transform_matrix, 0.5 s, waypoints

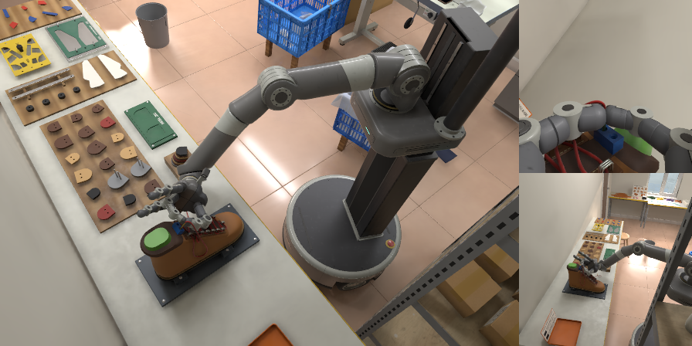R 755 299 238, 11 87 47, 79 -37 49, 0, tips 0 -11 159, 30 107 170, 0 8 161, -30 107 170. Base. Camera 701 771 1128, -16 -55 -82, -98 21 5
matrix: -0.603 0.790 0.114 0.755 -0.316 -0.368 0.874 0.299 0.732 0.491 0.471 0.238; gripper: 0.000; thumb: 0.000 -0.011 0.159; index: 0.030 0.107 0.170; middle: 0.000 0.008 0.161; ring: -0.030 0.107 0.170
base: 0.000 0.000 0.000

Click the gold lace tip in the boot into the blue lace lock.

matrix: -0.602 0.790 0.116 0.761 -0.316 -0.369 0.874 0.302 0.733 0.490 0.471 0.230; thumb: 0.000 -0.007 0.156; index: 0.030 0.116 0.164; middle: 0.000 0.001 0.157; ring: -0.030 0.116 0.164
